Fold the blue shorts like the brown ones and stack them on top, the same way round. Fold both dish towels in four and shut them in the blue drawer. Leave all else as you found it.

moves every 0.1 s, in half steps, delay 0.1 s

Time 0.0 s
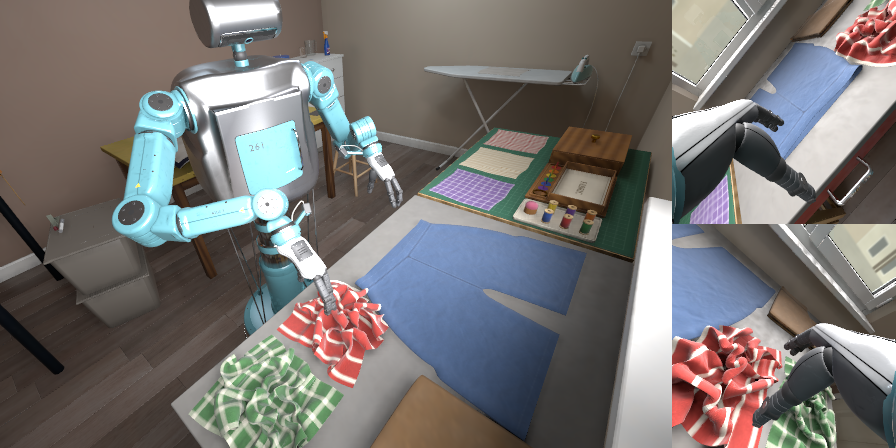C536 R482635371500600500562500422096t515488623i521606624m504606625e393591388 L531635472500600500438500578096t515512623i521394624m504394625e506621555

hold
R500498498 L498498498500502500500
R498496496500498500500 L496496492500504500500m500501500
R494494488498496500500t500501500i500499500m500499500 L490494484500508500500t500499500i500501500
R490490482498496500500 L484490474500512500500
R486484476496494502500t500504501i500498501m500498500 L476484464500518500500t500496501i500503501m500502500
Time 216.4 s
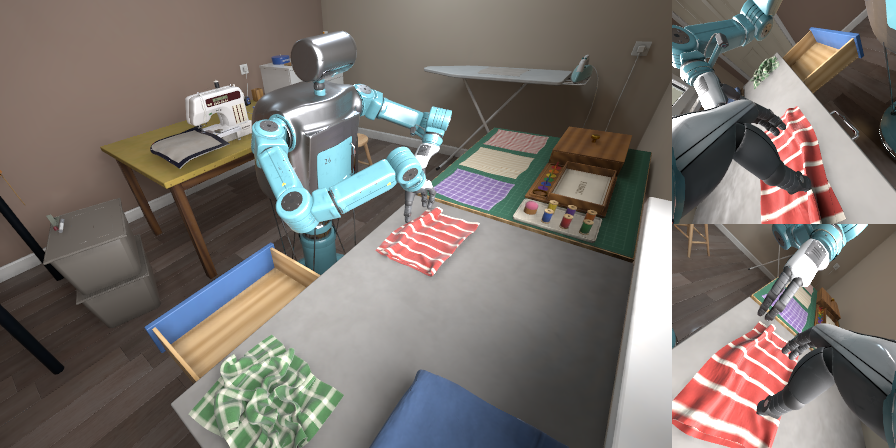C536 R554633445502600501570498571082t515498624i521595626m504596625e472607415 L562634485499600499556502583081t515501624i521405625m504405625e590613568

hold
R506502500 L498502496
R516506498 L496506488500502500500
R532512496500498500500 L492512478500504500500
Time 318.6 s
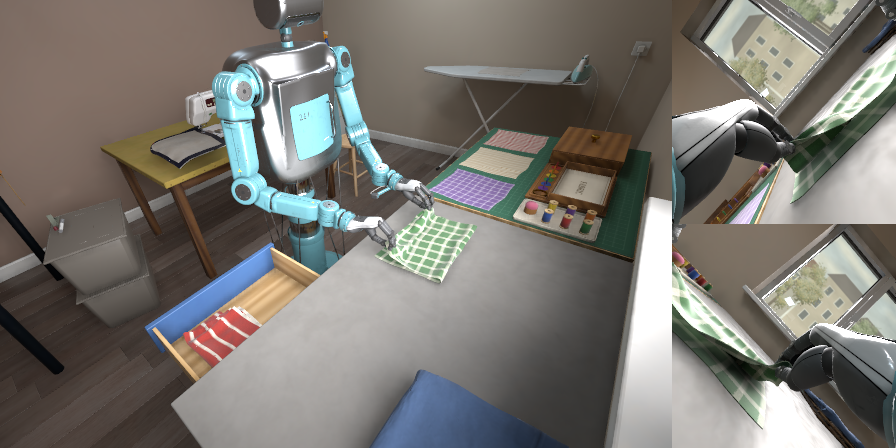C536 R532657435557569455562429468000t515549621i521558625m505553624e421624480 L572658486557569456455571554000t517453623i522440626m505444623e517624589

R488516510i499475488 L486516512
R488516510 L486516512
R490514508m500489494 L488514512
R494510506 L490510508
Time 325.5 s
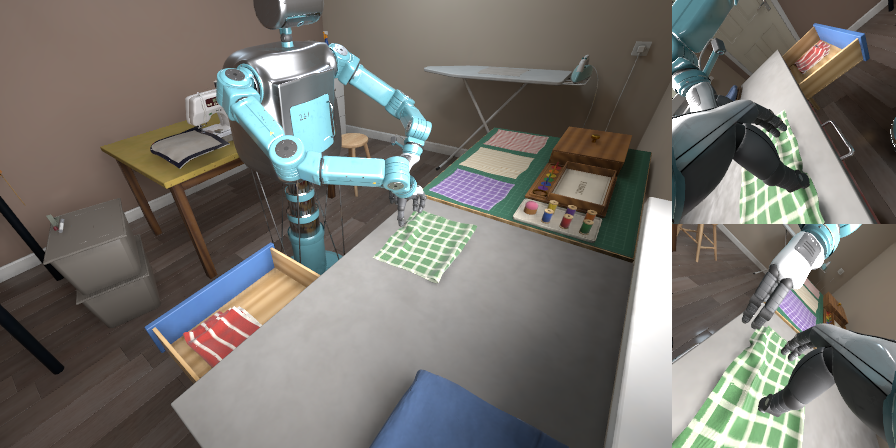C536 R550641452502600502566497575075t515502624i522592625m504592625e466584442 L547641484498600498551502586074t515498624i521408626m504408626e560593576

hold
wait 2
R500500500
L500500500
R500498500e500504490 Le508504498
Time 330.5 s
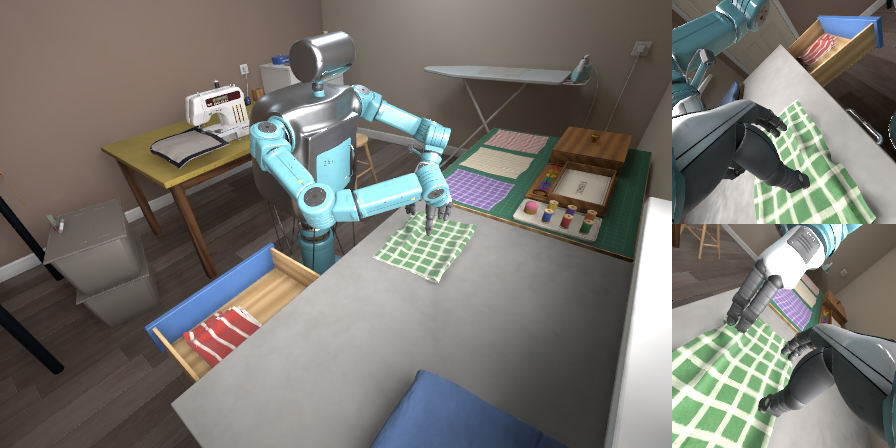C536 R569644442501600502563498578075t515502624i522592625m504592625e486606417 L558644470499600499554502584075t515498624i521408626m504408626e586616557

R538540506500496500500 L492540474498504500500
R532542506498496500500 L492544478498506500500
R524546506498496500500 L494546482
R518548504 L496546484
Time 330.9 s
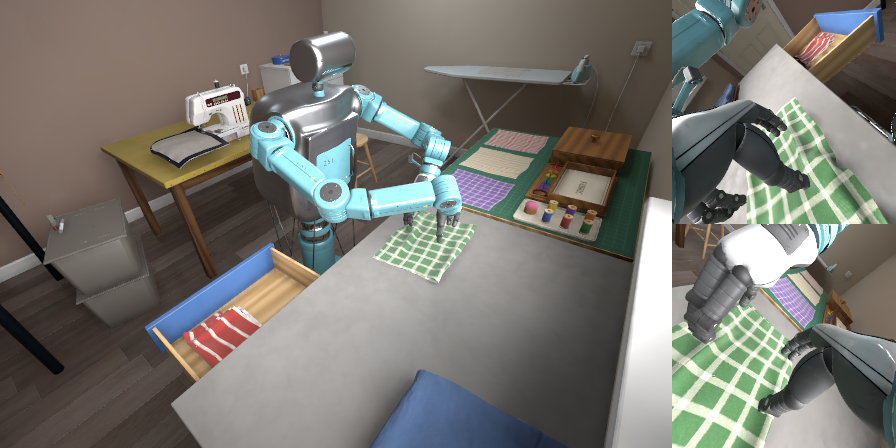C536 R577652443501600502560498580076t515501624i522592625m504593625e495608425 L557652465498600498557502582076t515499624i521407626m504407626e583620553

R514546504500498498500 L496546488500502500500
R510540502 L496540492
R506528502 L498530496
R502518500 L498518498
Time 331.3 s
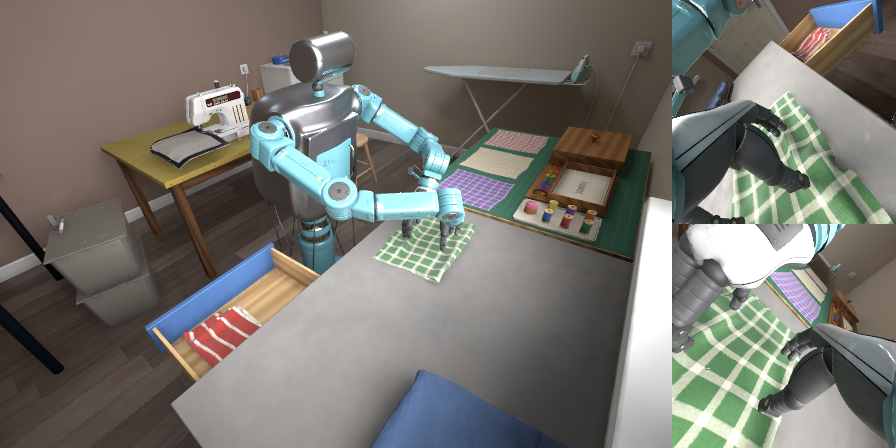C536 R580662444501600502558498581076t515501624i522592625m504593625e499610430 L556662462498600499558502581076t515499624i521407626m505407626e580623551

R500508500 L500508500
R500504500
hold
hold
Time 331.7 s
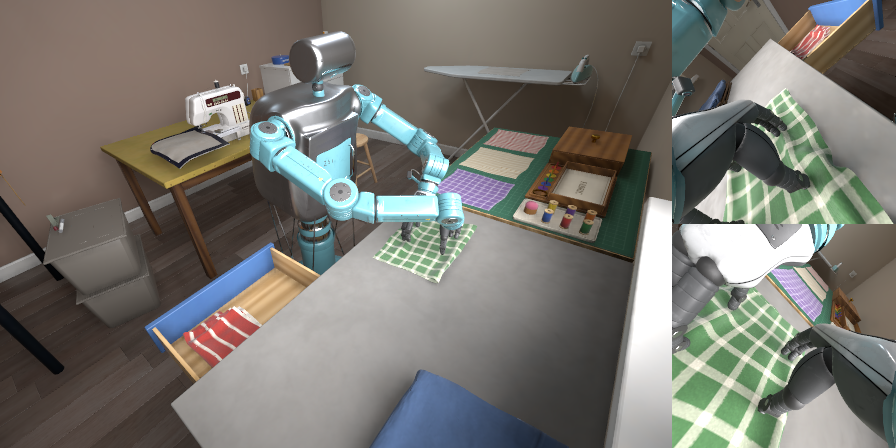C536 R581664444502600502558498581076t515501624i522592625m504593625e499611431 L556664462498600498558502581076t515499624i521407626m505407626e580624551

L500502500
R500502500 L500504500
R500506500 L500506500
R500508500 L500508498
R500508500 L500508498
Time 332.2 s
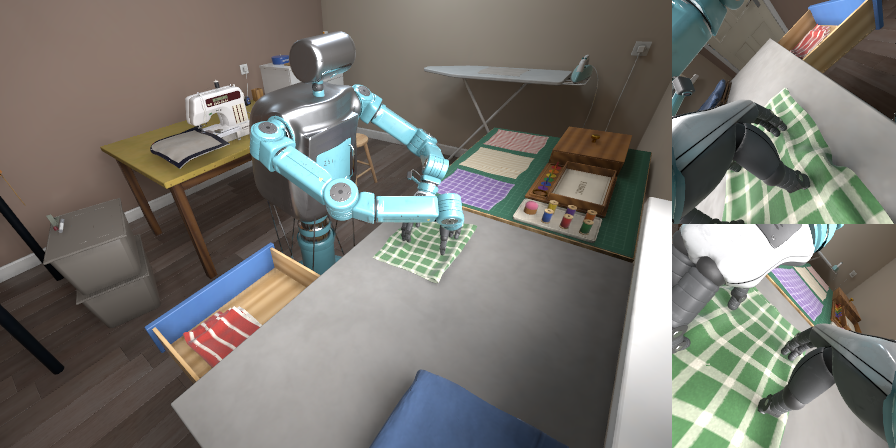C536 R581665444502600502558498581076t515501624i522592625m504593625e499611431 L556665462498600498558502581076t515499624i521407626m505407626e579625551

R500508500 L500508500
R500510500 L500508500
R500510500500500502500
Rt501501500 Lt501500500
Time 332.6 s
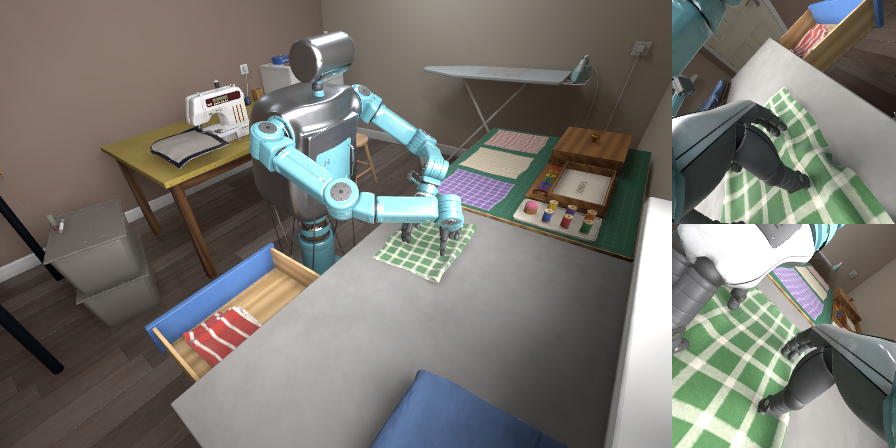C536 R581666444502600501558498581078t515500624i522592625m504593625e499612432 L556666462499600498558502581077t515499624i521407626m505407626e579625551

L502508502500500500500m499499499
Rt501502500i499499500 Lt501498500i500501499m499501499
Rt501509501i499495500m500497500 Lt501494501i500502500m500502500
Rt501516501i499490501m500494500 Lt501482500i500509500m500506500
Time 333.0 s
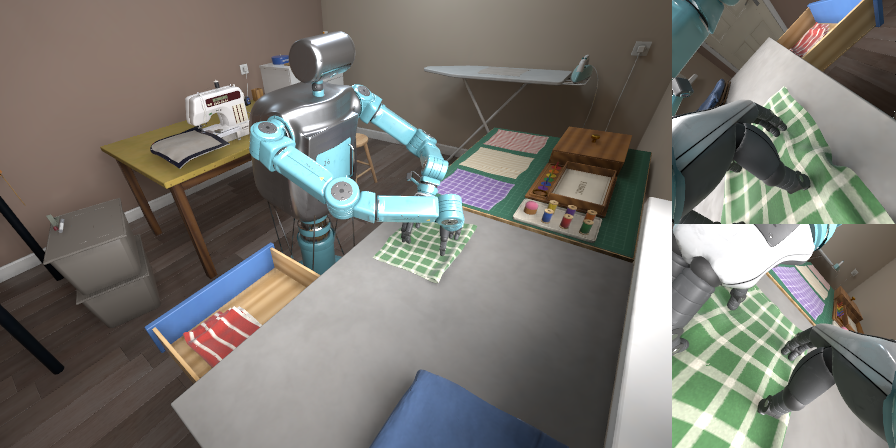C536 R581666444501600501558499581077t515500624i521592625m504593625e500611432 L556666462499600498558502581077t515499624i521408626m504407625e579625551

Rt501519500i500489500m500493500 L500508500t501473499i499515501m500509500
Rt501520500i500490500m500493500 Lt501473498i499515500m500509499
Rt501518499i500491499m500494500 Lt502477497i500513499m500510499
Rt501513499m500494500 Lt501488498m500508500
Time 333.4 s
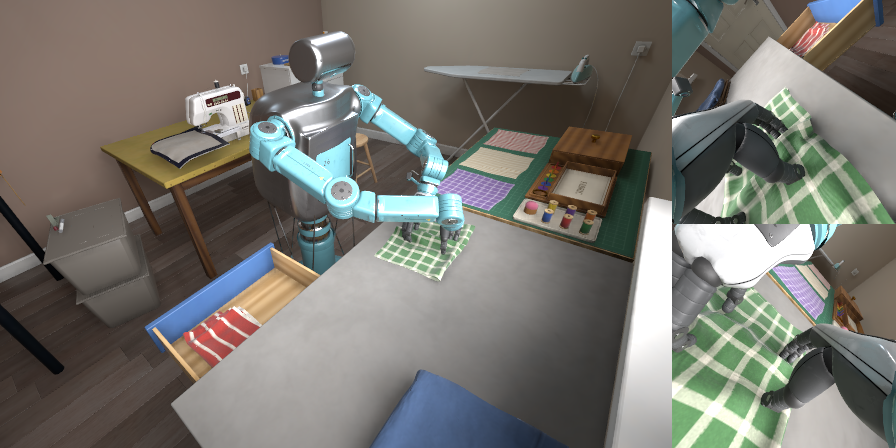C536 R581666444501600501558499581058t515511625i521581626m504586625e500611432 L556666462500600498558501581048t515481624i521419626m504416625e579625551

Rt501506500i500499500m500498500 L502506502t500501500i500504499m500503500
R500508502t500496500i500507500m500502500 Lt499515502i500495500m500495501
Rt500490500i500510500m500505500 Lt499522502i500489500m500491501
Rt500489500i500509500 Lt500522502i500489501m500492501
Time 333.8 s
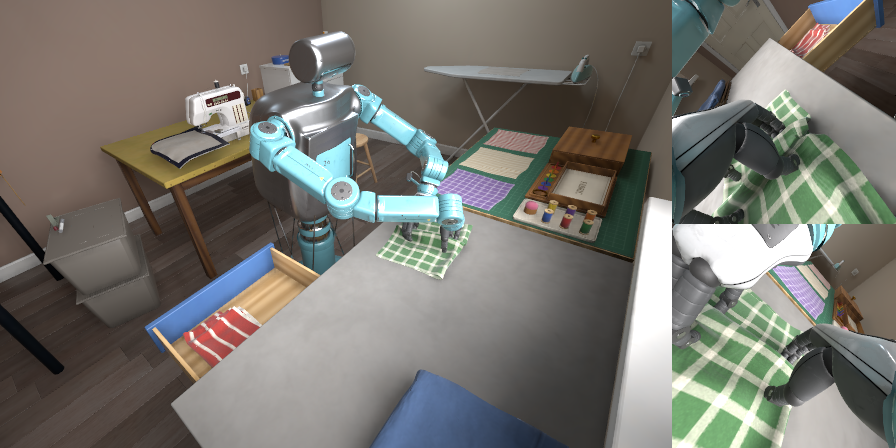C536 R581666444501600501558499581048t515517624i521578625m504583625e500611432 L555666462499600498558503581036t516473623i521424625m504421624e579625551

Rt500488500 Lt500520500i500491500
Rt501489500 L502508502t500517500i500497500
Rt501490500 Lt501513499
Li500501500
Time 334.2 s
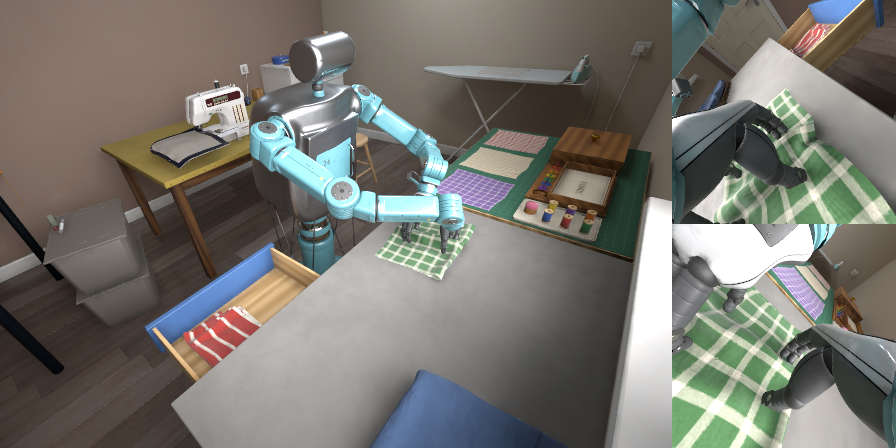C536 R581666445501600501558499581063t515508624i521587625m504587625e500611432 L555666462499600498558502581066t515493624i521412625m504413625e579625551

Lt501502500m500501500
L502508502t501487501i500507500m500504500
R498510498 Lt501474499i500514499m500507499
Rt500501500i500498500m500498500 Lt502462496i500520498m500511498
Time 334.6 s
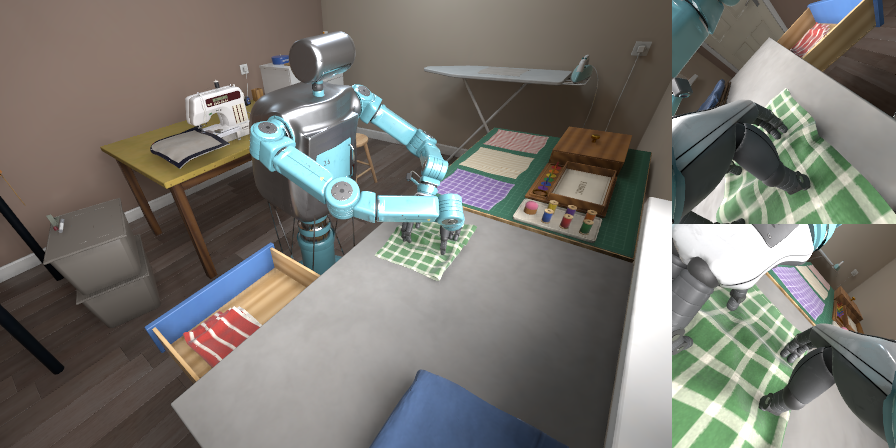C536 R581666444501600501558499581068t515504624i521587625m504587625e500611432 L555666462499600498558502581070t515499624i521413625m504414625e579625551

Rt500507500i500495500 Lt503458491i500523496m500514497
Rt501523499i500486499m500493499 Lt503471493i500517497m500514498
Rt502538494i500477497m500488498 Lt501490497i500510498m500511499
Rm500488498 Lt499506503i500501501m500506501
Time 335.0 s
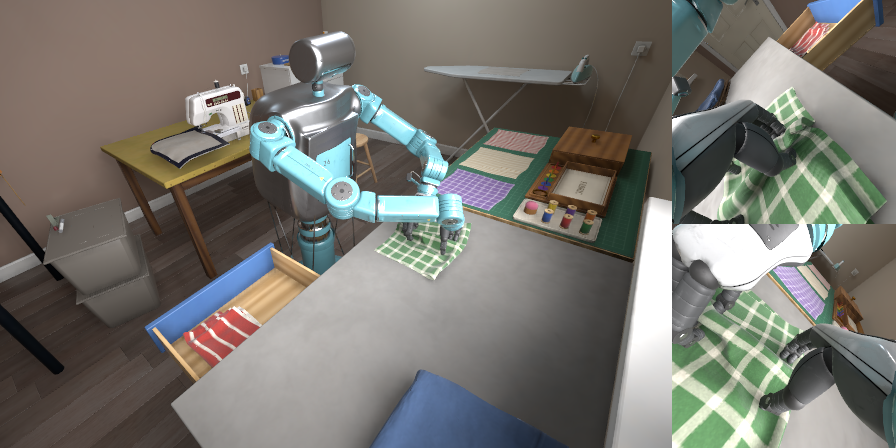C536 R581666444501600501558499581062t515506624i521581625m504585625e500611432 L555666462499600498558502581011t517458619i521437623m504429623e579625551

Rt502522496m500489499 L502506502t499509504m500503502
R500504500t500503500i500496500m500492501 L502508502t499510504i500498502
R498504498t499494503i500499501m500494501 Lm500502501
R500508498t499492503m500496501 Lt499506502m500502501
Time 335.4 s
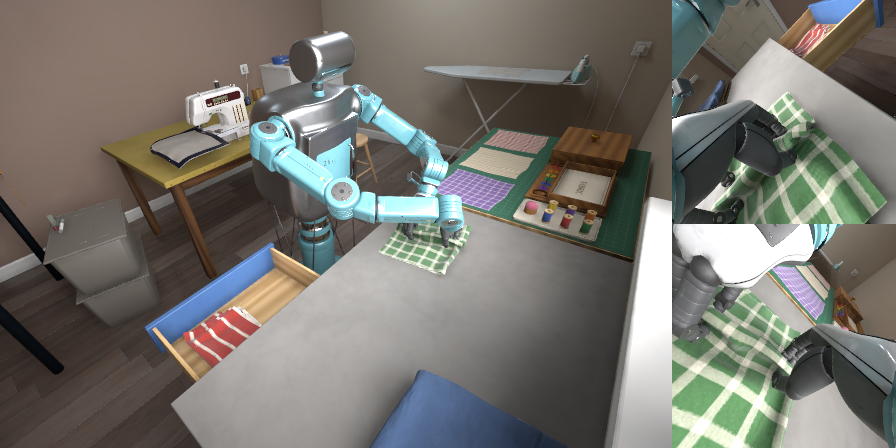C536 R581666444501600501558498581013t517538620i521563623m504571623e500612432 L555666462499600498558503581012t516463621i521439623m504434624e579625551

R500510498t499493502i500501501m500497501 L502510502t499506502m500502501
Li500497501
Rt499493502i500502501 Lt499506502
hold
Rt499490502i500506501m500503501 L504510504t499510502i500494501m500496501
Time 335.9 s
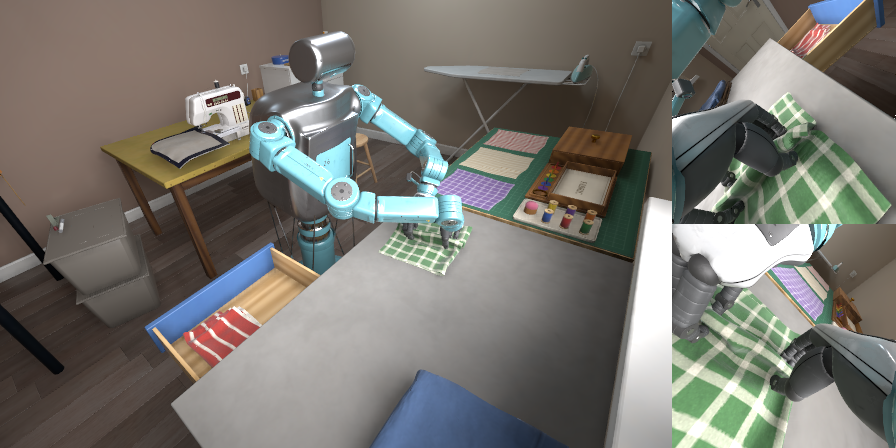C536 R581666445502600502558498581017t516533622i521563624m504567624e500612433 L555666462499600497558503581014t516466623i521437624m504436625e579625551

Rt499483502i500514501m500511501 Lt499518502i500486502m500488501
Rt499479502i500519501m500516501 L504510502t500523502i500481501m500482500
Rt499479502i501517501m500516501 L502510502t500522501i500482500m500483500
R498512496t500480501i501513500m500512500 L502510502t500520500i500486499m500487499
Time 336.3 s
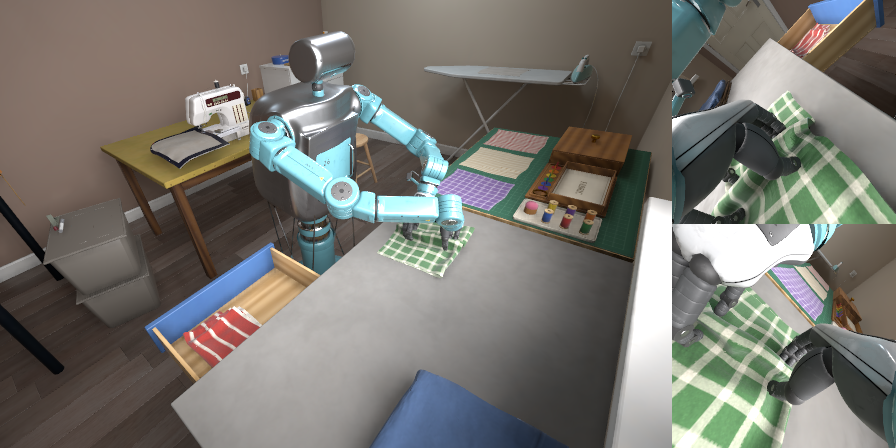C536 R581666445501600502558498581039t515523623i521577625m504577625e500612433 L555666462499600498558503581039t515477624i521424626m504423625e579625551

R496512496t500481501m500508500 Lt500518500i500493500m500495500
R496512496t500483500i500501500 Lt500516500i500499500m500499500
R498510496t500486500i500498500m500501500 L502508502i500502500m500502500
Rm500497500 Lt501509500i500503500m500502500
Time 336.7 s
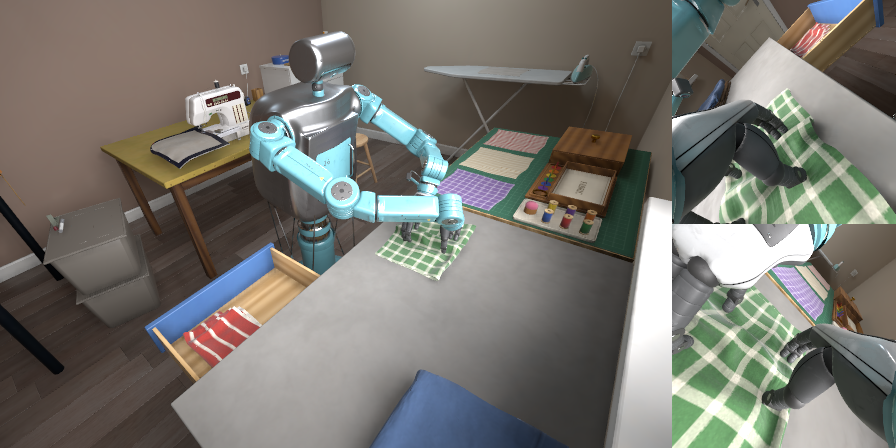C536 R581666445501600501558499581063t515509624i521586625m504587625e500611432 L555666462499600498558502581063t515492624i521414625m504415625e579625551

Rt501507500i500496500m500498500 Lt501493500i500503500
Rt501524498i499489499m500494499 L502510502t501479499i500508500m500504500
Rt503540493i499480498m500490499 Lt502467496i500515499m500508499
Rt503544489i499477496m500487498 Lt502465494i500517498m500510498
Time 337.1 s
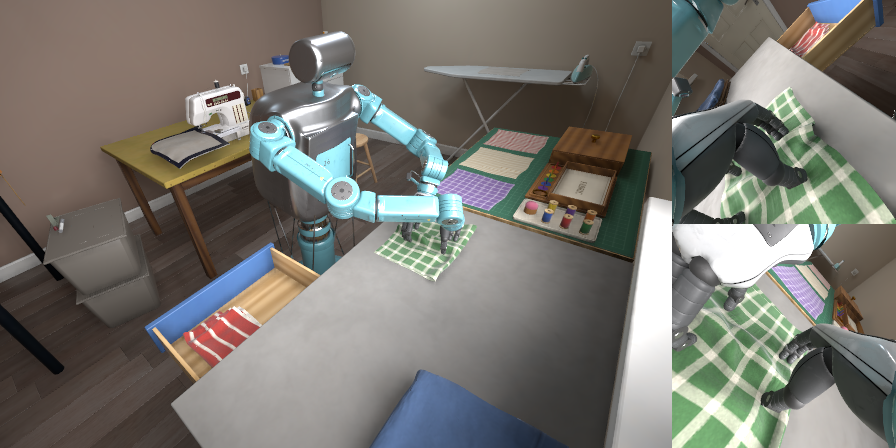C536 R581666444501600501559499581052t515513624i521578625m504583625e500611432 L556666462499600499558501581054t515488624i521420625m504418625e579625551

Rt503530491m500490499 L502508500t502477495
Rt500505498i500497499m500496499 L502506502t500497499i500504499m500502500
Rt498480506i500511502m500504501 Lt499516504i500493501m500496501
Rt498468508i501517503m500508502 Lt498526505i500487502m500493502
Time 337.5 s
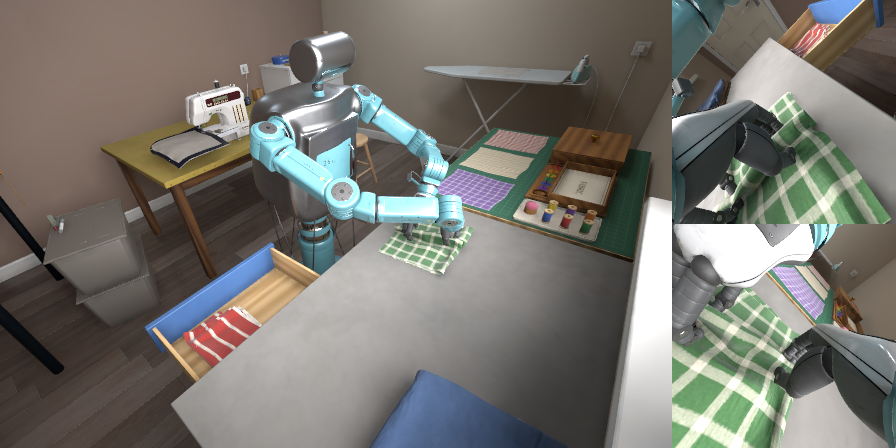C536 R581666444501600502558498581009t517545617i520563623m504573623e500612433 L556666462499600498558502581018t517462620i521432624m504426624e579625551

Rt498470506i501518502m500508502 Lt499523504i500486502m500493502
R498506500500500500500t499479503i501516502m500507502 Lt499520502i500488501
Rt499483501m500503501 Lt500517501
Rt500486500i500501500m500501500 Lt500515500i500499500
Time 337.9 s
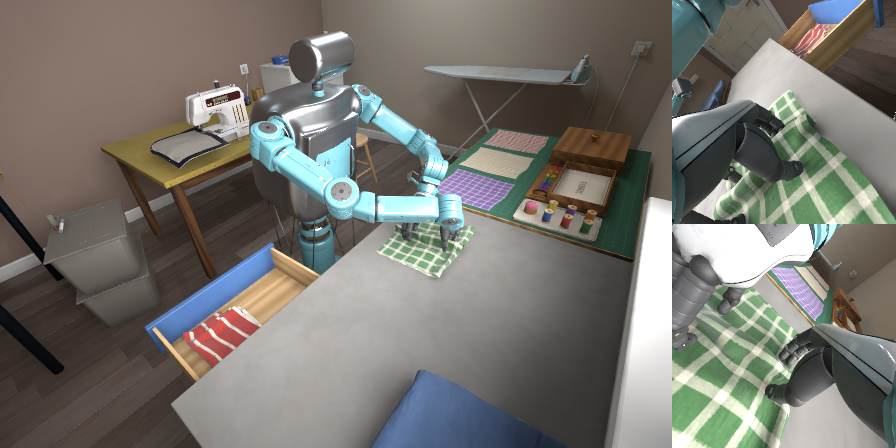C536 R581666445502600502558498581049t515518624i521583625m504582625e500612432 L555666462499600498558502581050t515483624i521417626m504419626e579625551

Rt500487500m500499500 Lt500512500i500502500
Ri500497500
Rt500498501i500498500m500497500 L502510502t500500501m500502500
Rt501507500i500496500m500498500 Lt501492500i500504500m500503499
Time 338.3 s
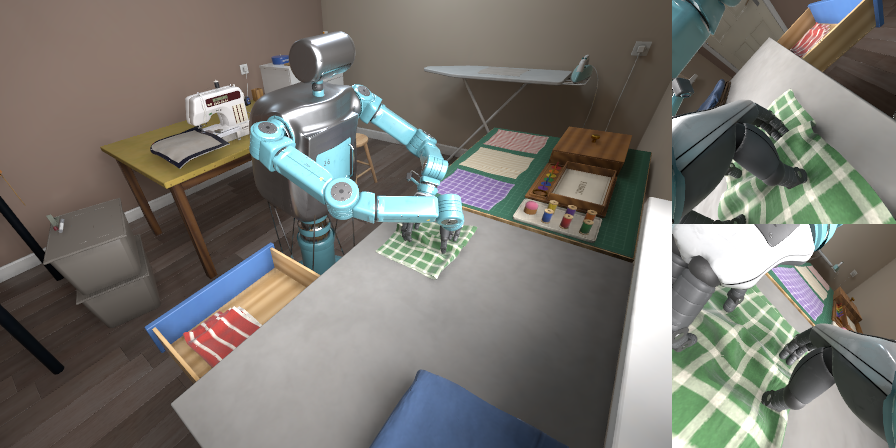C536 R581666445501600501558498581057t515509624i521582625m504582625e500612432 L555666462499600498558502581059t515492624i521418626m504419626e579625551

Rt501523498i499488499m500494499 Lt502475497i500514498m500508498
Rt503537491i499479496m500490497 Lt503460491i500523496m500513497
Rt504545486i499474493m500485496 Lt504455486i500527493m500515496
Ri500479494m500486497 L500506500t503468488i500521494m500515497
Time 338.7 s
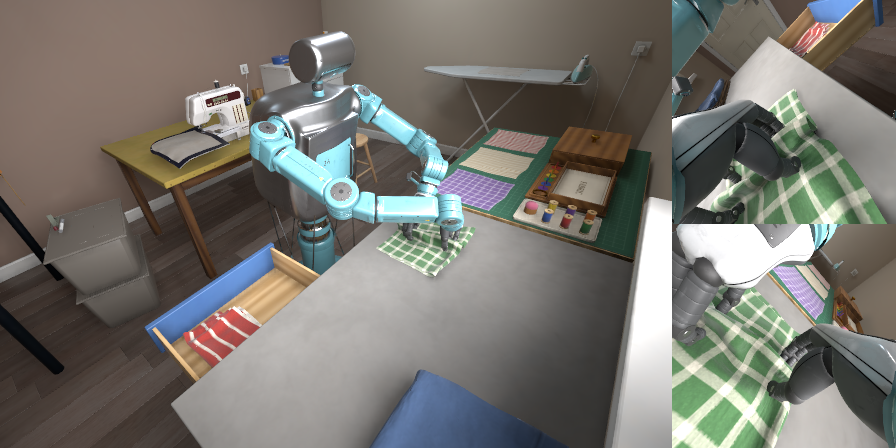C536 R581666444501600501558499581022t516534621i520567623m504574624e499612432 L556666462499600499558502581020t516466621i521434623m504429623e579625551

Rt501514495i500489497 Lt501487495i499512497
R500504500t500501501i500496500m500498501 L500504502t500498500i499506499m500502501
R500506500502500500500t498488505i500504502m500504502 Lt499511505i500497502m500496503
Rt498477507i500510503m500507503 L502506502500500502500t498521506i501490502m500491503
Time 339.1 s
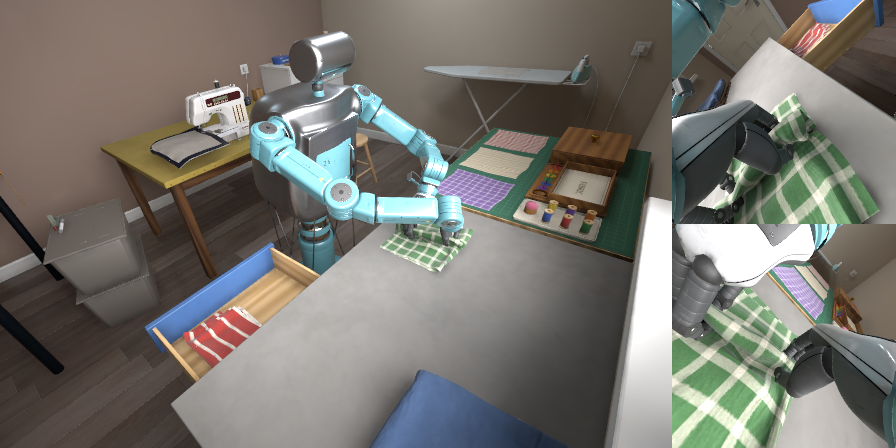C536 R581667444501600502559498581002t517546618i521561623m504564622e499612432 L555666462499600498558502581003t517456618i520439623m504437623e579625551

Rt498478506i500510503m500505503 Lt499520506i501491503m500494503
Rt499482504i501511503m500505503 L500506500t499516504i501490503m500494502
Ri501505502m500500502 Li500496502m500499502
R498512496500500500500t499489502i501502501 L502510500500500500500t500510502m500500501
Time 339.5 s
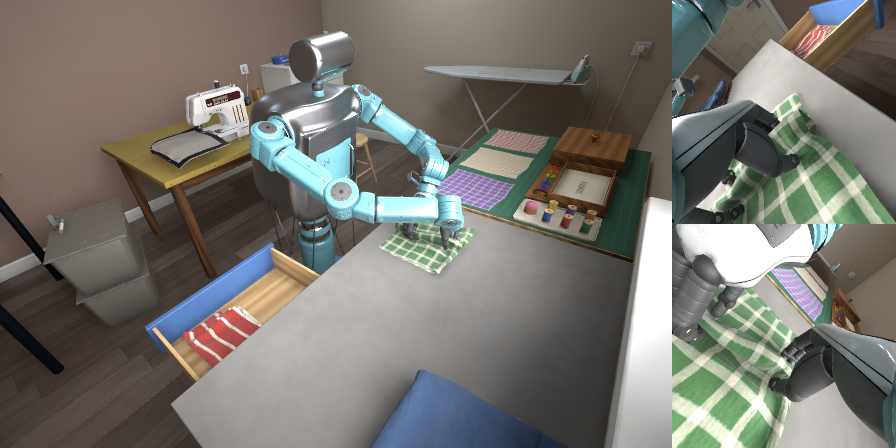C536 R581666445502600503558497581025t515529623i521570626m504570625e500612432 L555666462498600498558503581026t515471624i521430626m504430625e579625551

R498512496t499495502i500497500m500498500 Lt500504501i500503500m500503500
R498512496t500504500i499495499m500498499 Lt500497500i500505499m500502499
Rt501516496i499487496m500494497 L504510502t501488497i500510497m500504498
R498510498t503529489i499480493m500489496 L504510502500500500500t502476492i499517494m500508496
